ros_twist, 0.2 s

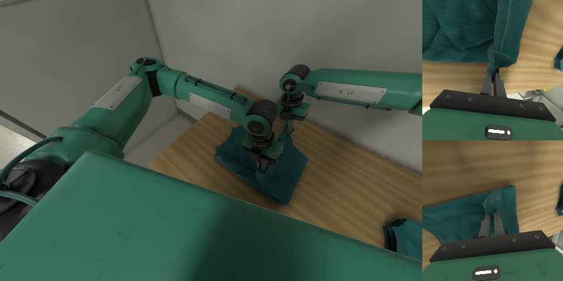R 562 -166 164, -13 -30 -95, -36 -88 33, 8. L 365 -87 167, -13 -30 -94, -37 -87 33, 7. Base. Head 18 57. Camera 123 21 632, 51 17 -84, 31 -95 0

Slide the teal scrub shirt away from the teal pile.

right_twist: {linear: {x: 0.035, y: 0.091, z: -0.084}, angular: {x: -0.26, y: 0.12, z: 0.00}}
right_gripper: {position: 0.004}
left_twist: {linear: {x: 0.032, y: 0.085, z: -0.085}, angular: {x: -0.26, y: 0.11, z: 0.00}}
left_gripper: {position: 0.008}
cmd_vel: {linear: {x: 0.000, y: 0.000}, angular: {z: 0.00}}
head: {pan: 0.00, tilt: 0.00}
